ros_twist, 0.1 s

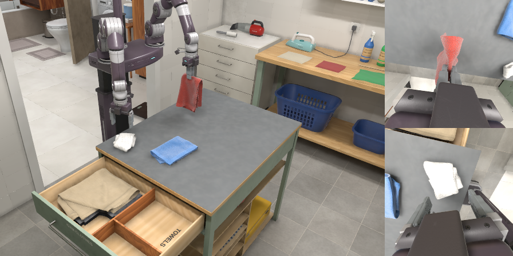R 337 -366 960, -1 0 -100, -93 -36 1, 92. L 435 84 1118, 0 0 -100, -1 -100 0, 10. Base. Camera 1556 -1398 1911, -50 69 -52, 79 61 4

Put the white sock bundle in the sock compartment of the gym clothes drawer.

right_twist: {linear: {x: 0.052, y: -0.012, z: -0.121}, angular: {x: -0.02, y: 0.00, z: 0.26}}
right_gripper: {position: 0.092}
left_twist: {linear: {x: 0.000, y: 0.000, z: 0.000}, angular: {x: 0.00, y: 0.00, z: 0.00}}
left_gripper: {position: 0.006}
cmd_vel: {linear: {x: 0.000, y: 0.000}, angular: {z: 0.00}}
